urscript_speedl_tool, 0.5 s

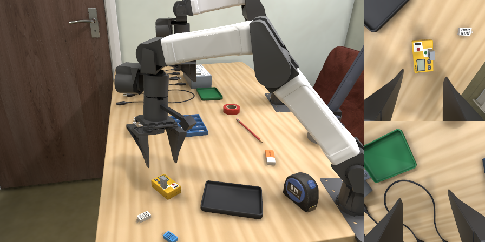R 45 336 1101, 2 100 3, -4 4 -100, 75. L -51 380 577, -5 99 -16, -89 -12 -43, 66. Camera 450, -1 43 90, 100 1 0

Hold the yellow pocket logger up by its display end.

speedl(in_tool([0.000, 0.000, 0.000, 0.00, 0.00, 0.00]), a=5) # right
rq_move(0) # right
speedl(in_tool([-0.003, -0.009, 0.086, 0.12, 0.09, 0.10]), a=5) # left
rq_move(48) # left
